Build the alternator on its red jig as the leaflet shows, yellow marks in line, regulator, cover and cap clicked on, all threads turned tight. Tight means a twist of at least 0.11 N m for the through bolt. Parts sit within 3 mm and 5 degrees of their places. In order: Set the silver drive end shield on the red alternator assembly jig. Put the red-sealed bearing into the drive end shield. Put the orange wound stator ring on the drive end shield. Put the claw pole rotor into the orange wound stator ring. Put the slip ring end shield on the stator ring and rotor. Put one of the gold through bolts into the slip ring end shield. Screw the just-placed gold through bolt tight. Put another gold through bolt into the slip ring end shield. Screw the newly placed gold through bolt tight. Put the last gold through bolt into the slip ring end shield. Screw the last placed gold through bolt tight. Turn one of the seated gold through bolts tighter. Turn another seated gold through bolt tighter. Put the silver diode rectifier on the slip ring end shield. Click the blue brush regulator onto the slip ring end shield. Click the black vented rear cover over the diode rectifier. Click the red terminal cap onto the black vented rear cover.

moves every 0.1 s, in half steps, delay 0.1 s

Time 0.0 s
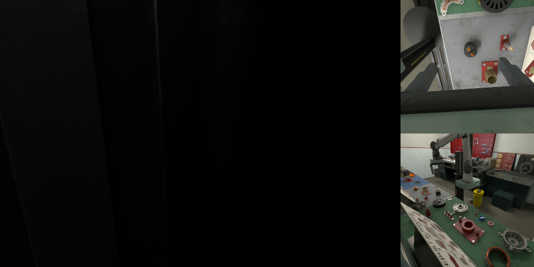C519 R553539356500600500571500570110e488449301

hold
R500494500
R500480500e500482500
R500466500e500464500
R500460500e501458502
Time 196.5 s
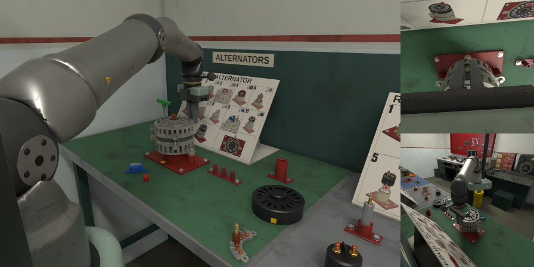C519 R494576490500600500571500429009e473505403

hold
hold
hold
R500476500
R497452499500502500505
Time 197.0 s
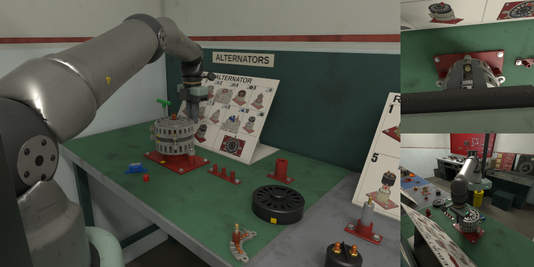C519 R494576490500600500570500429015e472505403

R485450493500510500500
R468462489500522500500
R441474480500542500500
R417486472500560500500
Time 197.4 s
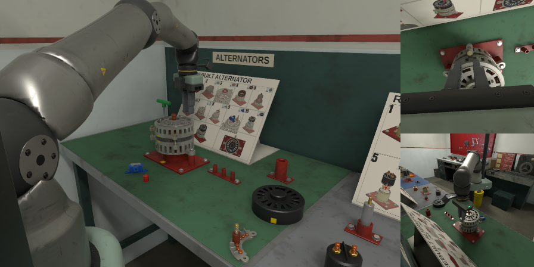C519 R489566489500600500560500420020e470498401

R397494466500572500500
R392500462498578501500
R406506465498568501500
R426514474500554500500
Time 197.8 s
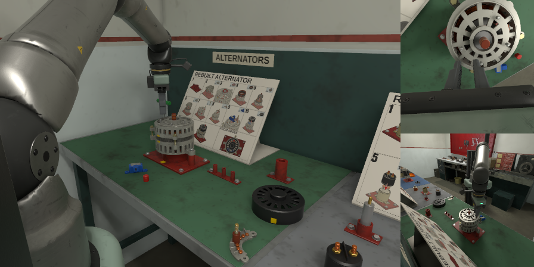C519 R467565481500600500510500400020e456482396

R456526485500534500500
R478536493500516500500
R493540498
R497536499
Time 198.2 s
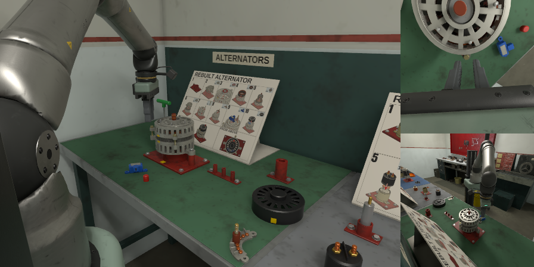C519 R458572478500600500487500401020e448480394

R500522500
hold
hold
hold
R499504498500470500495
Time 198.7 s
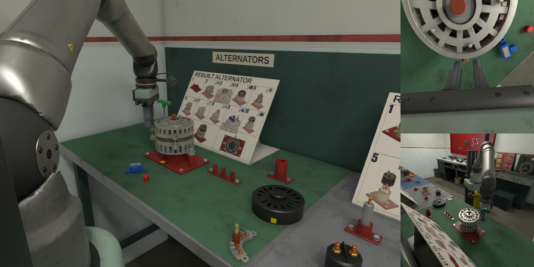C519 R458575478500600500488500401020e448481395

R500506496500438500500
R502504495500426500500
R501500497500436500493e525496497
R500500500500496500500
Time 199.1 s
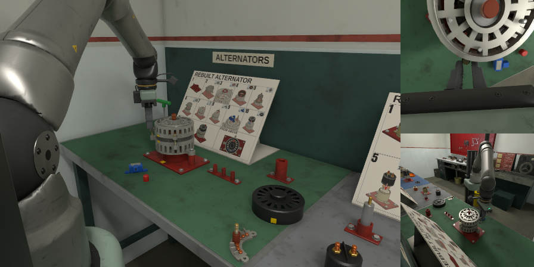C519 R458576477500600500532500405010e450481395

R500500504500562500500
R500500506500598500500
R500500506500610500497
R502500506500608500500
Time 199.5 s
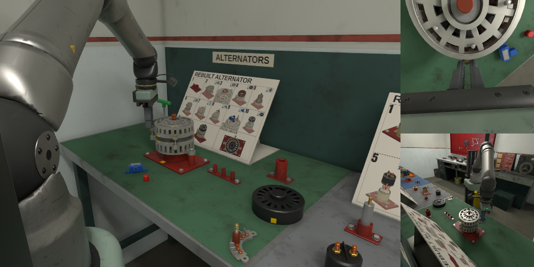C519 R458576478500600500484500401009e449482395

R504500505500590500503
R502500499500516500500
R499498496500436500503
R498498494500398500500
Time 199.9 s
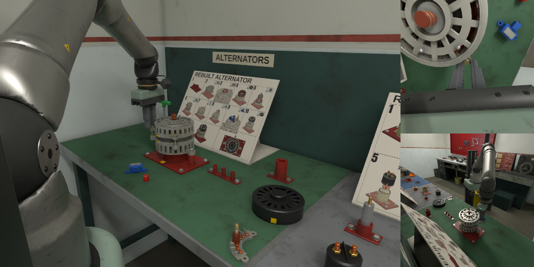C519 R458576479499600500452500412015e445483396

R497500493500388500500
R502502493500392500500
R502500495500412500493
R500498500500486500500
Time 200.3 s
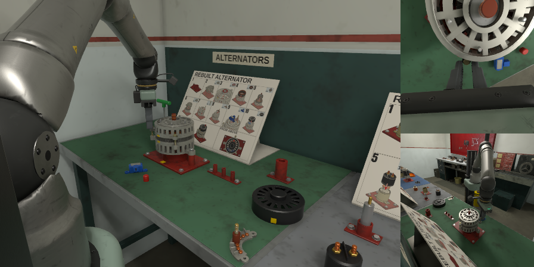C519 R459576477500600500531500405015e451481395

R497500503500562500500
R498500505500602500500
R500500506500612500500e479510506
R500500506500610500497
